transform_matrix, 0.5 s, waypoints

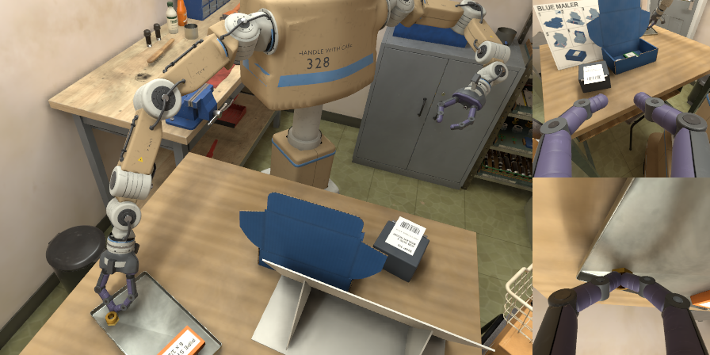R 354 -785 25, 40 -37 -84, 68 74 0, 0, tips 0 -7 142, 0 6 142. L 377 229 254, 20 -92 -35, -98 -21 0, 28, tips 0 22 146, 0 -23 146. Base. Camera 915 -735 887, -62 39 -68, 50 86 4
right matrix: -0.615 0.678 0.404 0.354 0.569 0.735 -0.368 -0.785 -0.547 0.003 -0.837 0.025; gripper: 0.000; thumb: 0.000 -0.007 0.142; index: 0.000 0.006 0.142
left matrix: 0.077 -0.977 0.198 0.377 -0.336 -0.212 -0.917 0.229 0.939 0.004 -0.345 0.254; gripper: 0.028; thumb: 0.000 0.022 0.146; index: 0.000 -0.023 0.146
base: 0.000 0.000 0.000

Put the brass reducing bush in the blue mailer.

right matrix: -0.615 0.677 0.403 0.353 0.569 0.736 -0.368 -0.785 -0.546 0.003 -0.838 0.030; thumb: 0.000 -0.005 0.145; index: 0.000 0.007 0.146
left matrix: 0.077 -0.977 0.198 0.377 -0.336 -0.213 -0.918 0.229 0.939 0.004 -0.344 0.254; thumb: 0.000 0.022 0.145
